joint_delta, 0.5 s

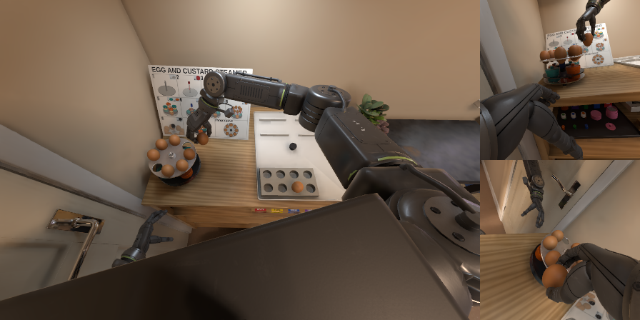R joints 73 20 -82 77 104 -65 -56, 507 24 160, -1 -1 -100, -25 97 0, 35, tips 13 15 104, 20 63 105, 6 62 105, -9 36 47, -18 35 42. L joints -53 26 6 121 93 -17 -38, 265 217 8, 27 -57 -78, -96 -9 -27, 81, tips 13 10 103, 18 -89 104, 3 -90 105, -11 -90 102, -24 -88 86. Torso joints 798. Base. Head -15 60. Camera 117 -16 631, 48 -13 -87, -26 -97 0

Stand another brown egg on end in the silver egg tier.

R513349502318501497466485t501512498i499494499m500495499r500500500l500500500 L499500500501500500501500 B500500500
